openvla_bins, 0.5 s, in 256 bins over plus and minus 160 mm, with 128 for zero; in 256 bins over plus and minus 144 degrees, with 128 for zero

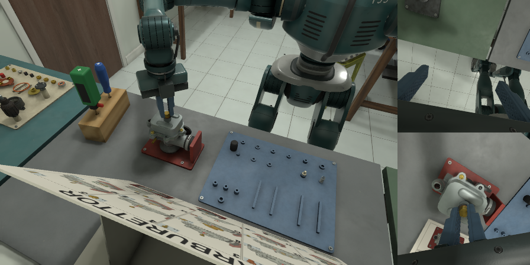R -85 -56 622, -1 69 73, 94 -25 25, 13. L 642 -53 402, 0 68 73, -93 -27 25, 110. Base. Camera 563, 0 -68 -73

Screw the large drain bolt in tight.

128 128 128 128 166 168 0 128 128 128 128 128 128 255 128 128 128
